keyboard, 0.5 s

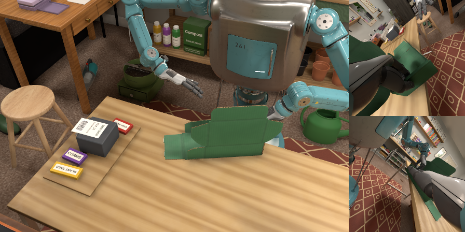R 17 979 1166, 28 94 -20, 75 -34 -56, 30, tips 56 103 75, 26 144 97, 4 153 102. L 292 955 914, 0 100 0, 100 0 5, 6, tips 15 -35 124, 21 -56 125, 4 -56 125. Base. Camera 1728, -2 68 73, 100 2 0

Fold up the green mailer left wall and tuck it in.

R> x1 L> a1 r1 s13 e14 x6 thumb 1 -10 -5 index -1 8 -3 middle 0 4 -2
